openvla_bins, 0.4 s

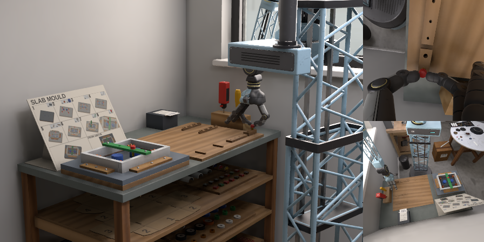R 333 19 2684, 0 97 24, -84 -13 53, 12, tips 0 -20 158, 30 119 162, 0 15 159, -30 115 165. Base. Camera 1543, -1 -97 -23

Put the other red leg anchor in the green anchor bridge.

128 105 123 128 128 128 0 128 129 127 128 123 132 128 128 128 128 126 129 128 128 128
